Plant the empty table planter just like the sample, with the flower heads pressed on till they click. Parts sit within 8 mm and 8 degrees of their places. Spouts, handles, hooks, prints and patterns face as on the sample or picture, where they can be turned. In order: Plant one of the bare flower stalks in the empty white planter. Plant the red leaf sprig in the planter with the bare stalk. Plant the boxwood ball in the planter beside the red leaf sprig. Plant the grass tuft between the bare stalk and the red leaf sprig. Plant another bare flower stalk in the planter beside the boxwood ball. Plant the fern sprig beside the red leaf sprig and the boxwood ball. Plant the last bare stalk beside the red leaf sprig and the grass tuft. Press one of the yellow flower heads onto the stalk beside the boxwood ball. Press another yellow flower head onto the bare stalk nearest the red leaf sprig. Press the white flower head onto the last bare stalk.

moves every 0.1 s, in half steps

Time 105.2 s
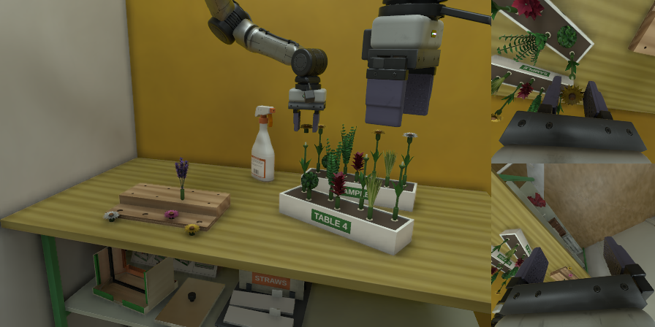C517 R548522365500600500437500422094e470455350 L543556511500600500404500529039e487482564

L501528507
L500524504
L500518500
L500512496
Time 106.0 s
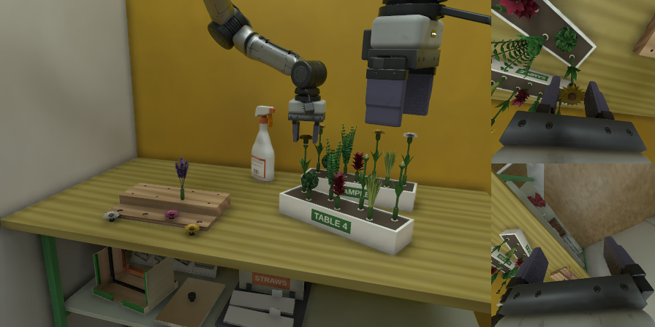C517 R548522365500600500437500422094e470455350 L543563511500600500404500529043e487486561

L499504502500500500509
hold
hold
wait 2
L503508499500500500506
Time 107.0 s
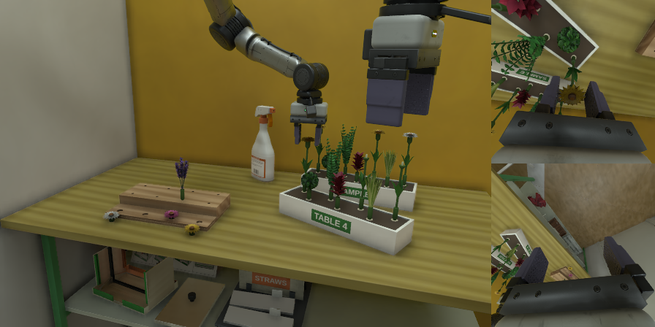C517 R548522365500600500437500422094e471454350 L545565511500600500404500529044e488487560

hold
hold
L494512499
L493506501500500500514
L496504500
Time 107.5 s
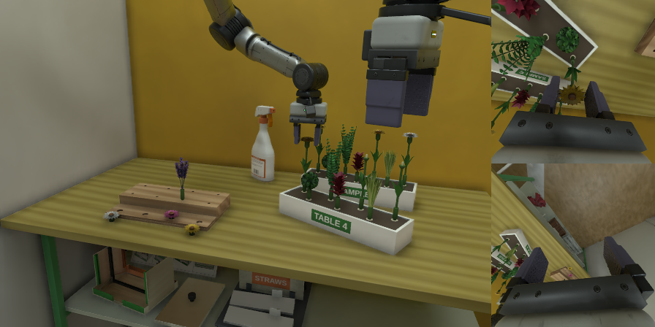C517 R548522365500600500437500422094e471455350 L544565511500600500404500529043e488486560

hold
hold
hold
hold
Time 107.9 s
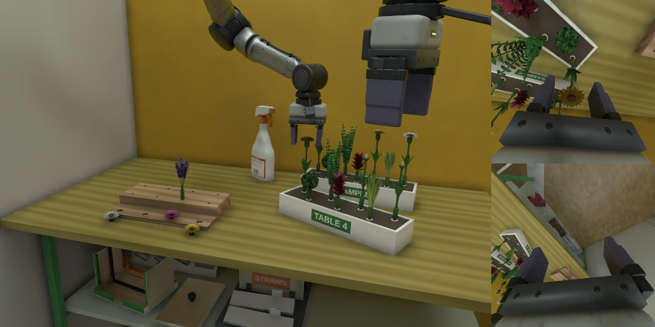C517 R548522365500600500437500422094e471455350 L544566511500600500404500529057e488487560

L500500500
hold
hold
L500476500
L498454499e497480514
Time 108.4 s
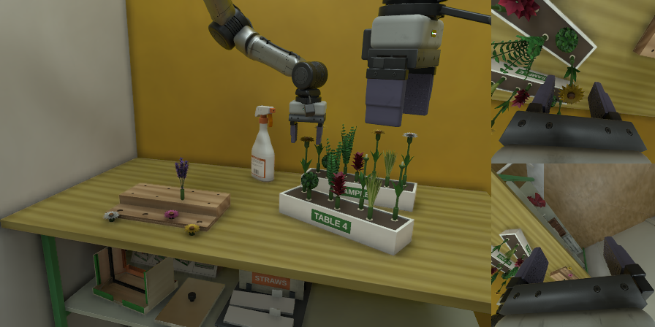C517 R548522365500600500437500422094e471455350 L544562510500600500404500529057e488486561

L488440493
L468446483
L441468470
L420494459
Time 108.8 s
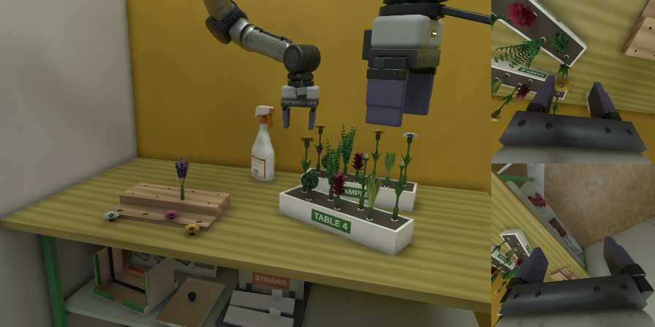C517 R548522365500600500437500422094e470454350 L535553506500600500404500529057e485482564

L408518452
L406530451e447536485
L409538453e442542478
L409544453
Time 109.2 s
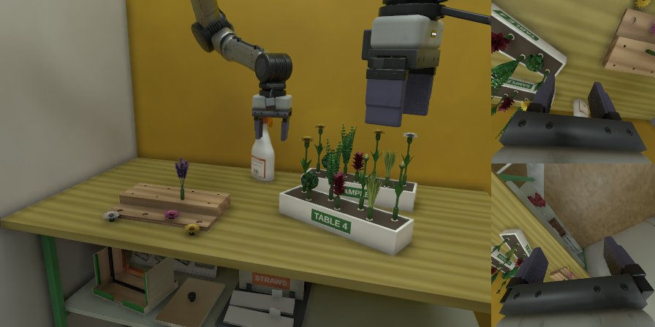C517 R548522365500600500437500422094e471455350 L516560496500600500404500529057e474488562

L412548452
L415552456
L416558457
L418560458e438538460
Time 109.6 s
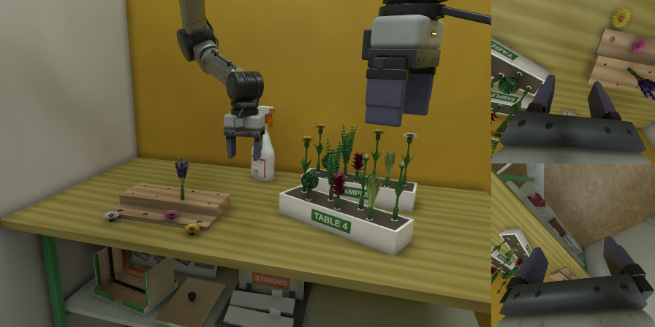C517 R548522365500600500437500422094e471454350 L500570488500600500404500529057e463496555

L421562457
L422566460
L425568462
L425568462
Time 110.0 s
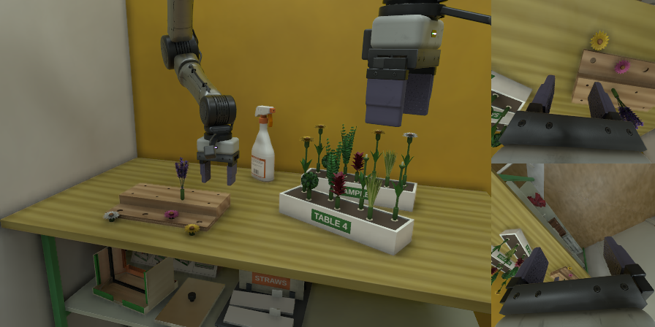C517 R548522365500600500437500422094e471455350 L482585479500600500404500529057e451503546

L427570463
L432570466
L445562472
L459552480
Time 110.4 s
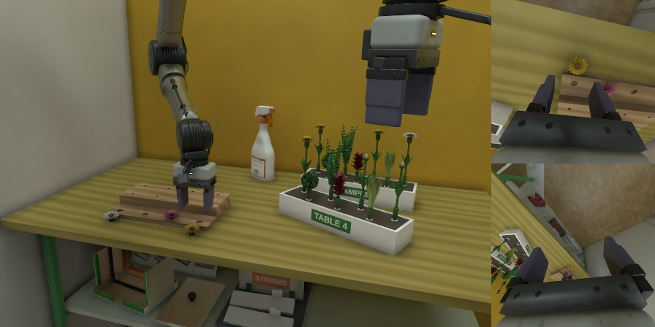C517 R548522365500600500437500422094e471455350 L470598472500600500404500530057e443508536

L478540490e486512472
L491528495
L498514499
hold
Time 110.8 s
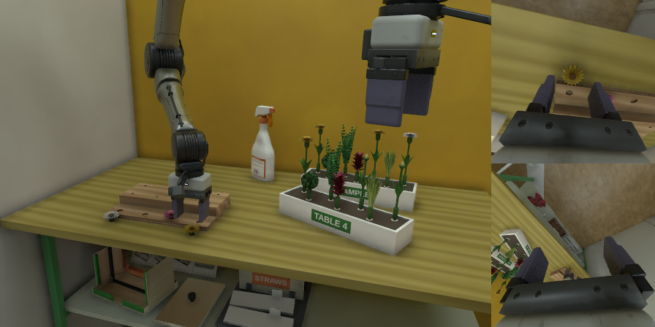C517 R548522365500600500437500422094e471454350 L467604471500600500404500529057e441510532

hold
L500500500
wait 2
L500522500
L500544500500500500497
L499550497
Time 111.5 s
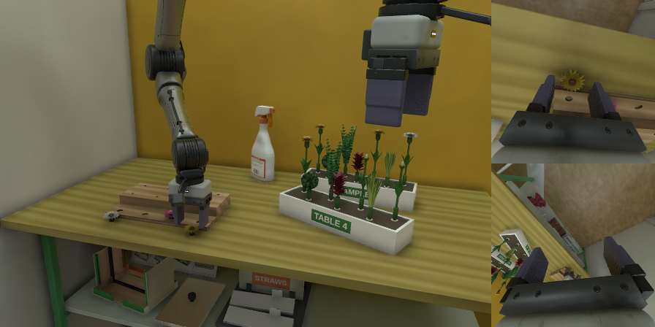C517 R548522365500600500437500422094e471454350 L467610471500600500404500529057e442511530

L498542499
L500524500
L500508500500500500497
L500500500
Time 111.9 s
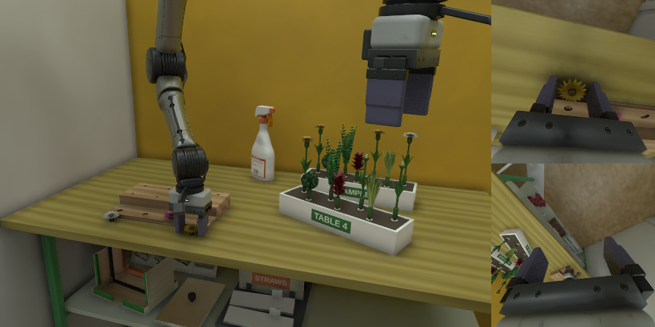C517 R548522365500600500437500422094e471454350 L467614471500600500404500529051e444513527

L500500500500500500497
hold
L500500500500500500497
hold
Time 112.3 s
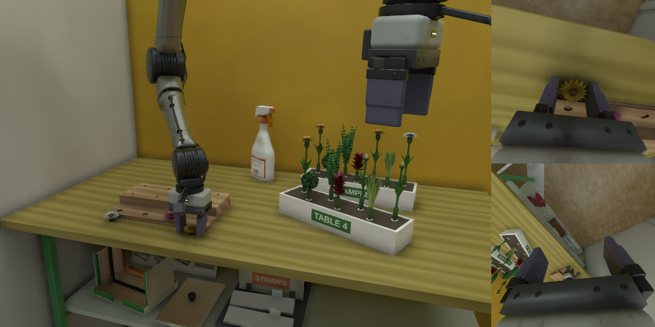C517 R548522365500600500437500422094e471454350 L467614471500600500404500529046e444513527

L500500500500500500497
hold
hold
L500500500500500500497
hold
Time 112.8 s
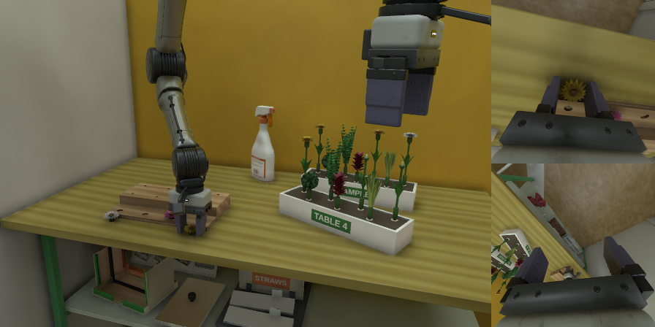C517 R548522365500600500437500422094e471454350 L467614471500600500404500529041e444513527

hold
L500500500500500500497
L500496500
L502482501
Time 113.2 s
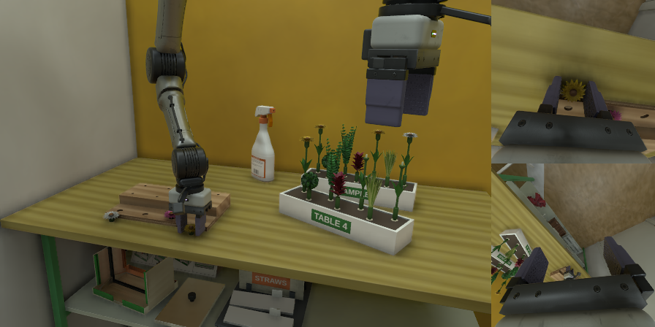C517 R548522365500600500437500422094e471454350 L467614471500600500404500529039e444513527

L506462501
L528444504
L550434504
L571430507
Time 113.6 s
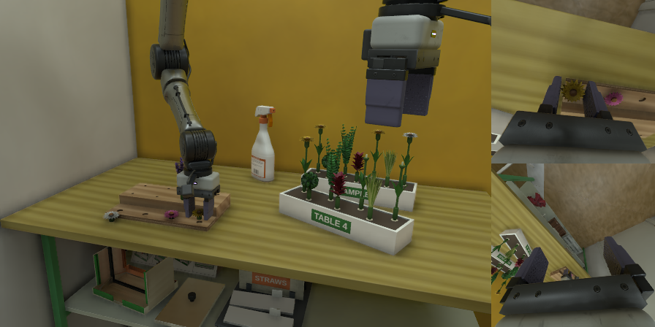C517 R548522365500600500437500422094e470454350 L474602471500600500404500529039e445511533

L579430509
L587432508e545492526
L589432507e548494521
L589434507
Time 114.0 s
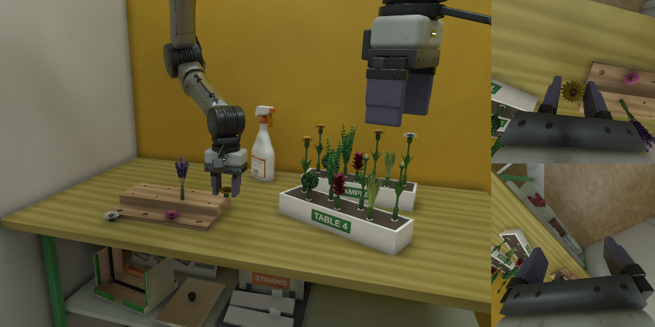C517 R548522365500600500437500422094e471454350 L492587473500600500404500529039e454509539

L591436508
L591438508
L591440508
L591442508
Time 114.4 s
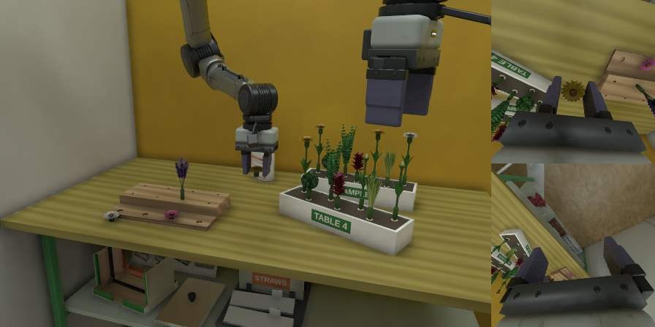C517 R548522365500600500437500422094e471454350 L510574475500600500404500530039e467507542

L593444509
L595446508e564494500
L597448509e564494496
L598452508
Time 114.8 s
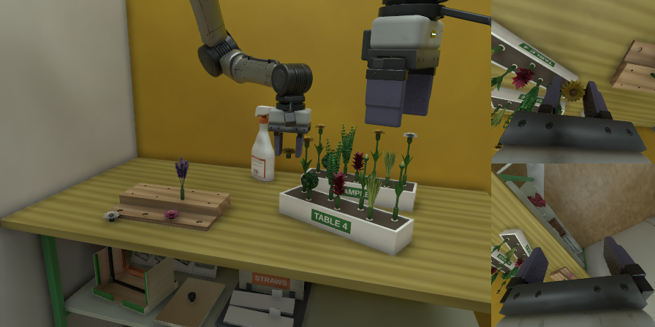C517 R548522365500600500437500422094e470455350 L530563477500600500404500529039e481506542

L600454509
L599456510
L602458510
L603462510
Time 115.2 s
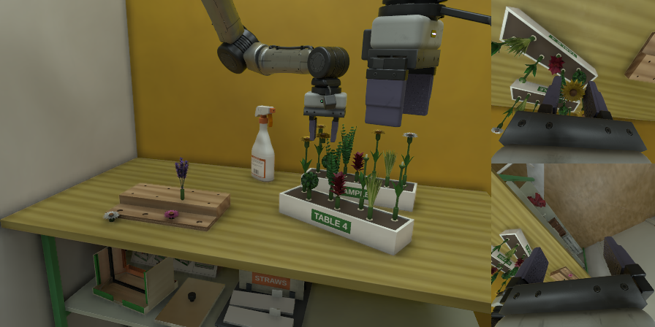C517 R548522365500600500437500422094e470455350 L552554479500600500404500529039e496503540

L604468509
L602478510e559490471
L595492508
L571514507
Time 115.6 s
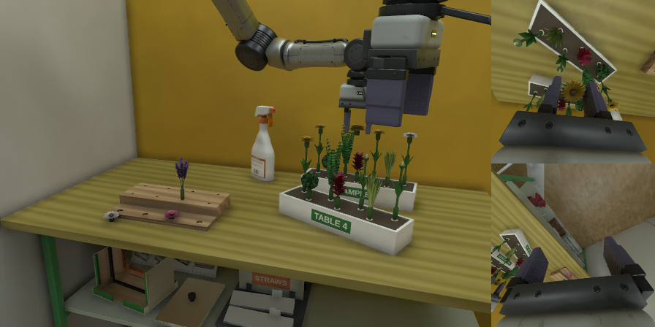C517 R548522365500600500437500422094e470455350 L572550481500600500404500529039e509500534

L547530505
L520536502
L506530501
L500516500
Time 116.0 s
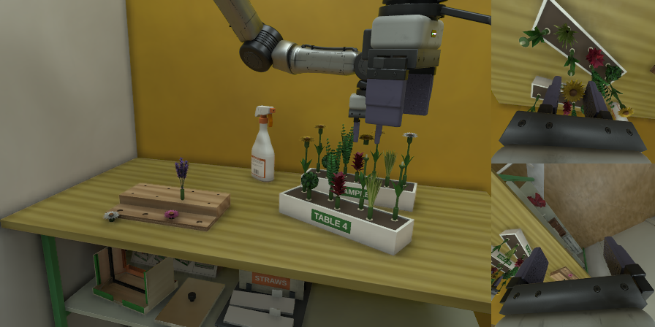C517 R548522365500600500437500422094e471455350 L576557481500600500404500529039e512501530

L498506499
hold
hold
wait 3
L503508504
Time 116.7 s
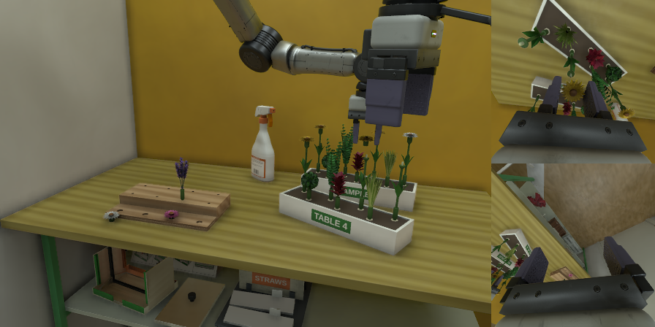C517 R548522365500600500437500422094e471455350 L576557481500600500404500529039e511501530

L504518505
L506522506
L505520503
L504514497
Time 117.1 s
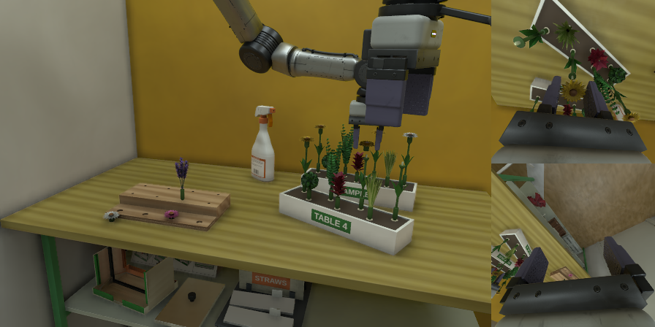C517 R548522365500600500437500422094e471455350 L577560482500600500404500529040e512502529

L501510494500500500496
L500508491500500500509
L501508494
L499510497
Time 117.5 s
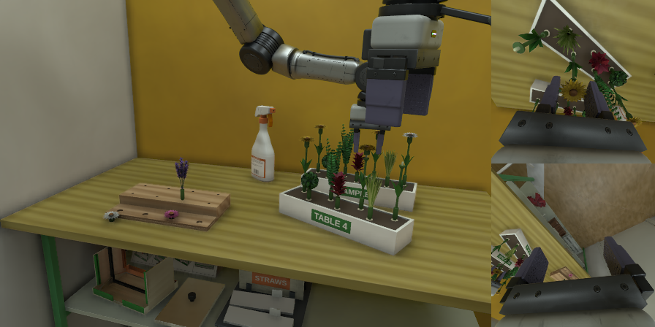C517 R548522365500600500437500422094e471455350 L577563481500600500404500529043e512503527

L499510502500500500509
hold
hold
hold
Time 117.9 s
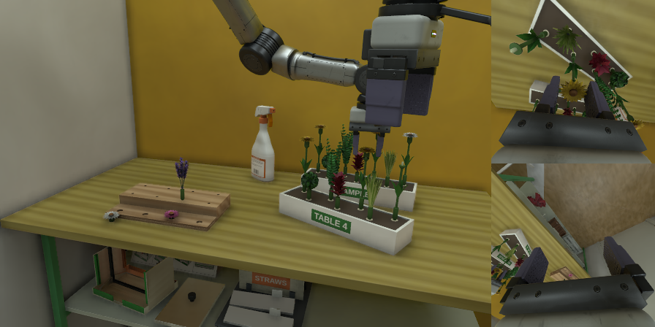C517 R548522365500600500437500422094e471455350 L577564481500600500404500529044e512503527

hold
L500500500500500500509
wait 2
L500508500500500500506
L498514499
L498516499
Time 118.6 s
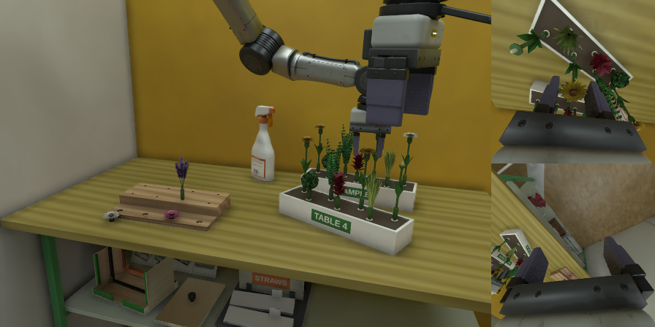C517 R548522365500600500437500422094e471455350 L578565481500600500404500529044e512503527

L496520500
hold
hold
hold
L491512500
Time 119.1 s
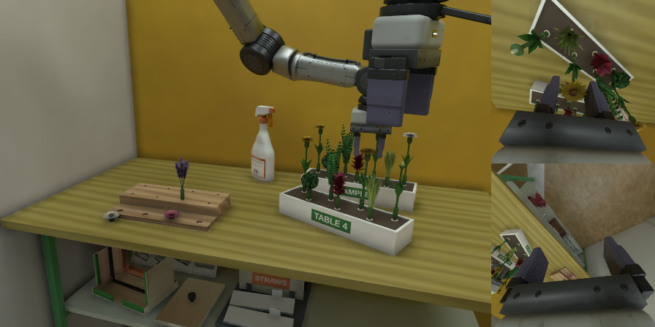C517 R548522365500600500437500422094e470455350 L578565481500600500404500529044e512503527

L491506500500500500514
L493506501
hold
hold
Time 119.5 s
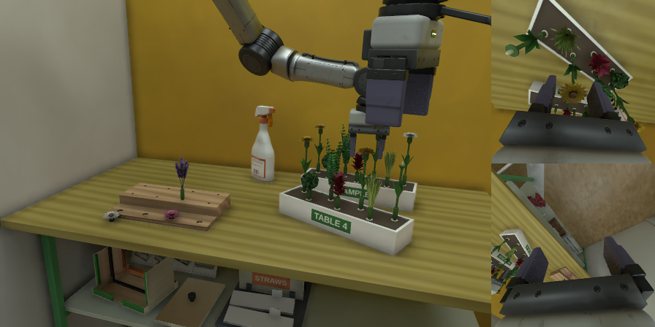C517 R548522365500600500437500422094e471455350 L577566481500600500404500530058e511503527

L500500500
hold
hold
hold
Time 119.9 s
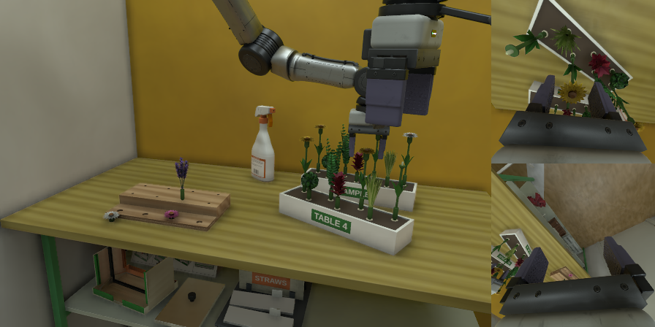C517 R548522365500600500437500422094e471455350 L577566481500600500404500529058e511503527

hold
hold
L500476500
L497454501
L482446499
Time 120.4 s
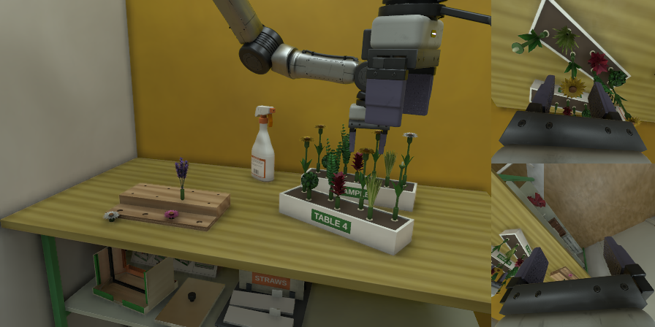C517 R548522365500600500437500422094e470455350 L577562481500600500404500529058e512502529

L456454497e476496528
L423474490
L401494490
L389512490
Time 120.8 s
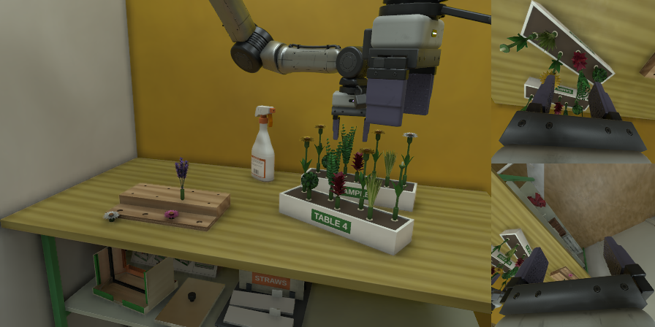C517 R548522365500600500437500422094e471454350 L563555479500600500404500529058e504502536

L389520490
L390524488
L390528488e426514519
L391530491e426514515
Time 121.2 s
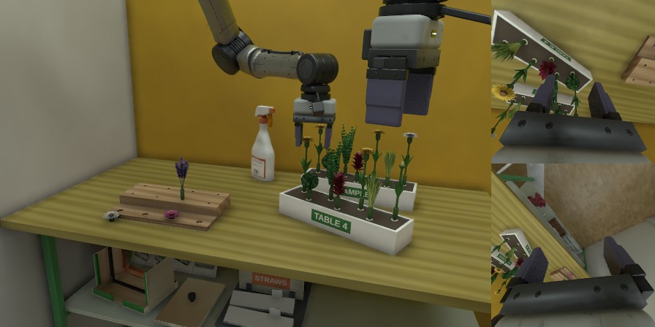C517 R548522365500600500437500422094e471454350 L540559477500600500404500529058e489504541

L391532491e427510513
L393532492e427506513
L392532494
L393532497
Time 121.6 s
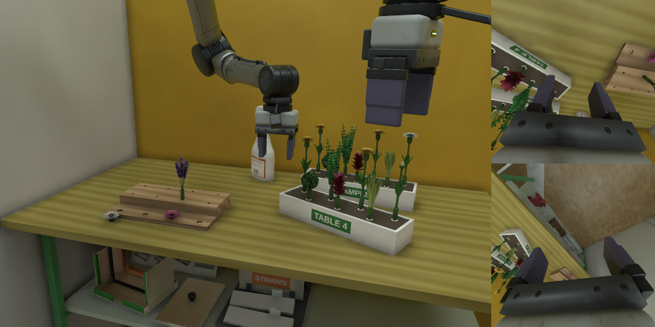C517 R548522365500600500437500422094e471455350 L517566475500600500404500530058e474506544

L394532499
L393532501
L392532503
L392532505e419486506
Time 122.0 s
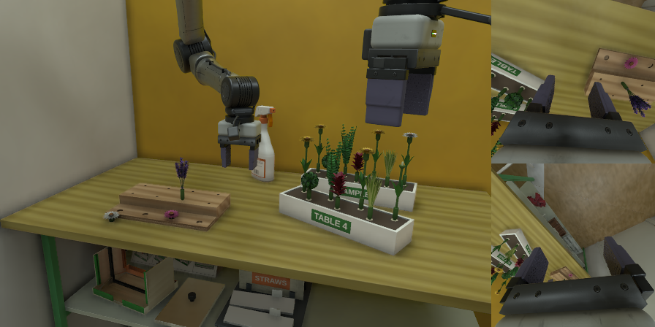C517 R548522365500600500437500422094e471455350 L498572476500600500404500529058e459504546

L393532508
L392532510
L393532513
L393532513
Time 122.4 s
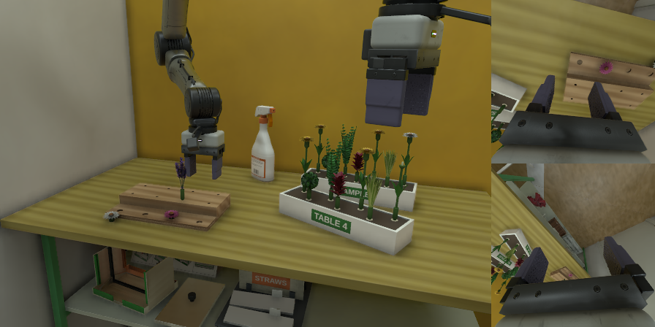C517 R548522365500600500437500422094e471454350 L472579478500600500404500530058e444500547

L392532514
L395532518
L396532521
L396532521e434472492
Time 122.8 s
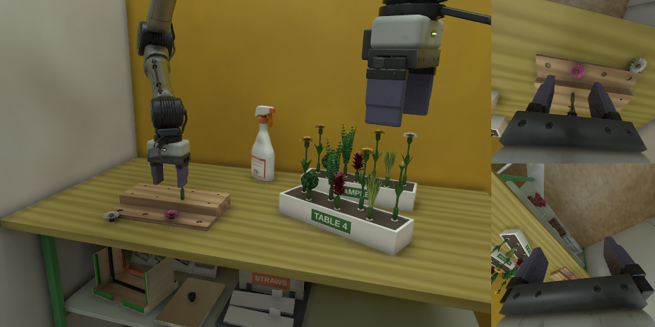C517 R548522365500600500437500422094e471454350 L450586481500600500404500530058e431495547

L394532520
L393532522
L397534522
L398536520
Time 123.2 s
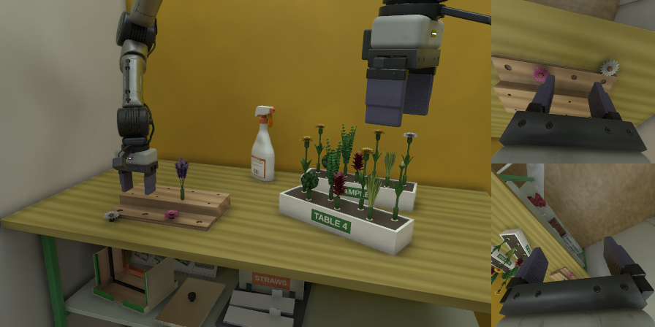C517 R548522365500600500437500422094e471454350 L428593486500600500404500530058e418490543

L404536518
L418536517
L435534515
L461530509
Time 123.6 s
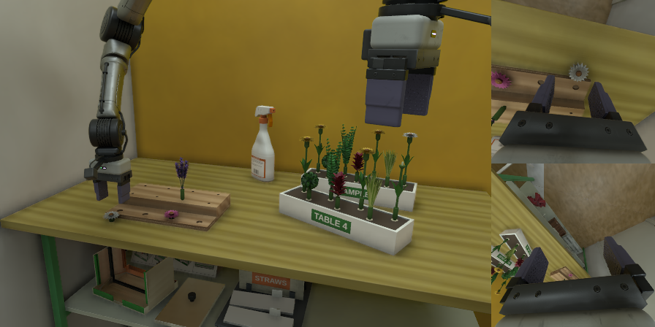C517 R548522365500600500437500422094e471454350 L411601489500600500404500530058e410488537

L482524504
L497514501
hold
hold
